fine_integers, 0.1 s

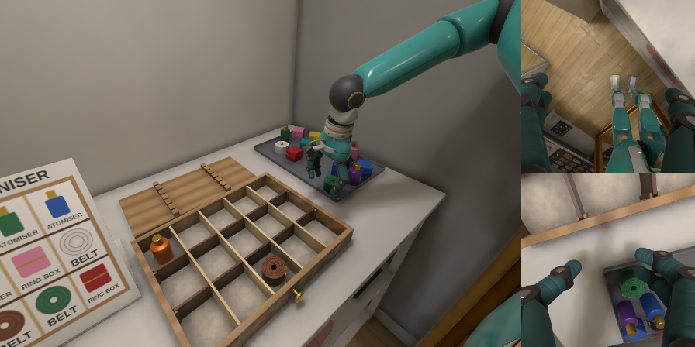R 265 -490 940, 6 -6 -100, 61 -79 8, 60, tips 0 -39 145, 12 38 147, -12 38 147. L 465 201 1059, 1 0 -100, 0 -100 0, 126, tips 0 75 145, 12 -74 147, -12 -74 147. Base. Camera 339 27 1323, 15 -80 -58, -98 -17 -2
26522,-48982,93996,29020,9884,509,5987,0,-3928,14545,1151,3780,14666,-1152,3758,14676,46541,20068,105888,31397,18,93,12610,0,7515,14544,1151,-7409,14653,-1152,-7409,14653,0,0,0

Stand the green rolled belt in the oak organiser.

24589,-53625,93994,29663,7664,427,6017,0,-3973,14548,1151,3817,14670,-1152,3795,14680,46569,20062,105886,31406,17,97,12610,0,7516,14543,1152,-7410,14652,-1151,-7410,14652,-8,2,0
